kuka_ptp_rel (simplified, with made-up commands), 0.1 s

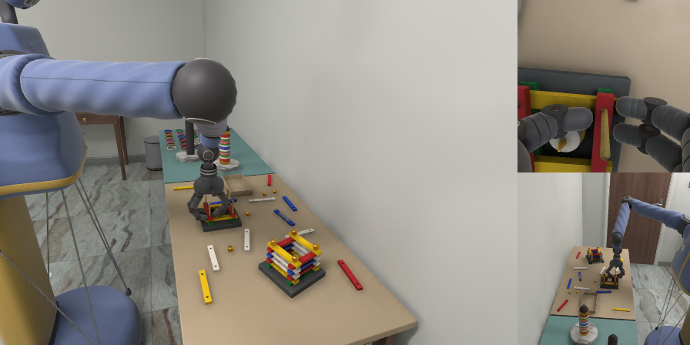R joints 98 46 -119 125 -67 -8 -12, 584 -238 42, 0 1 -100, -100 5 0, 22, tips 0 -23 158, 15 22 160, -15 21 160. Torso joints 681. Base. Camera 355 -1170 644, 38 84 -40, 92 -39 5

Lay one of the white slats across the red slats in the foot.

PTP_REL {A1 0.75, A2 0.19, A3 0.46, A4 0.47, A5 -0.66, A6 0.79, A7 0.38}
GRIP(22.3)
